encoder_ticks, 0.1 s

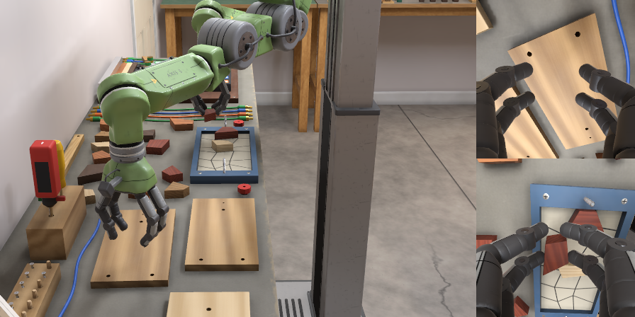R joints -41 -54 66 96 127 138 -16, 258 -44 98, 0 -1 -100, -100 -8 0, 11, tips 19 -15 145, 18 12 144, -18 21 146, -18 -20 147. L joints 55 15 61 13 35 -109 138, 381 625 90, 0 0 -100, 93 -37 0, 48, tips 18 32 147, 18 -32 147, -18 -32 147, -18 32 147. Torso joints 812. Base. Camera 203 1651 679, -1 -92 -40, -100 1 0
1579,1431,2796,3141,3496,3614,1872,11,19,-15,145,18,12,144,-18,21,146,-18,-20,147,2672,2222,2743,2200,2446,809,3620,48,18,32,147,18,-32,147,-18,-32,147,-18,32,147,812,0,0,2048

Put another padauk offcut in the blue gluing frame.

1532,1492,2819,3046,3520,3584,1696,11,19,-14,145,18,12,144,-18,12,144,-18,-12,143,2672,2221,2744,2200,2447,809,3620,48,18,32,147,18,-32,147,-18,-32,147,-18,32,147,812,0,0,2048
